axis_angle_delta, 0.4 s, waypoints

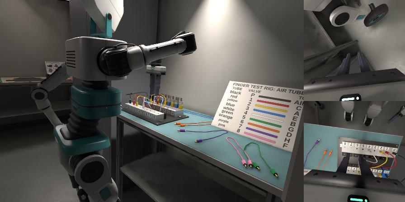R 412 11 1016, 0 1 -100, -7 100 1, 36. L 64 372 513, 49 -19 -85, -77 36 -52, 30. Base. Camera -250 -860 1207, 58 78 -21, 81 -59 5

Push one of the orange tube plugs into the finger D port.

right position: 2.9 -7.5 -2.1; rotation: 0.05 0.75 -0.66 25.2; gripper: 4.1
left position: 0.0 0.0 0.0
base: 0.0 0.0 0.0
